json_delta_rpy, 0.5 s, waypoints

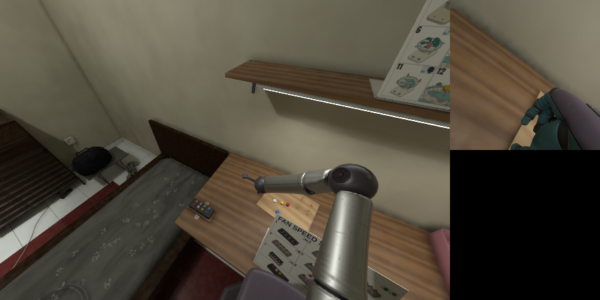R 553 278 93, -1 2 -100, 100 1 -1, 17, tips 15 24 125, 15 69 125, 6 43 75, -10 40 66, -22 39 59. Base. Camera 14 199 897, 62 38 -69, 52 -85 0

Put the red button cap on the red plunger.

{"arm": {"position": {"x": 39.8, "y": -175.1, "z": -22.1}, "rotation": {"roll": -1.0, "pitch": -0.4, "yaw": -1.2}, "thumb": {"thumb_x": 0.0, "thumb_y": 0.0, "thumb_z": -1.0}, "index": {"index_x": -0.6, "index_y": 0.2, "index_z": 0.0}, "middle": {"middle_x": 0.0, "middle_y": -0.2, "middle_z": 0.0}, "ring": {"ring_x": -0.1, "ring_y": -0.1, "ring_z": 0.3}, "little": {"little_x": 0.4, "little_y": 0.4, "little_z": -0.2}}}
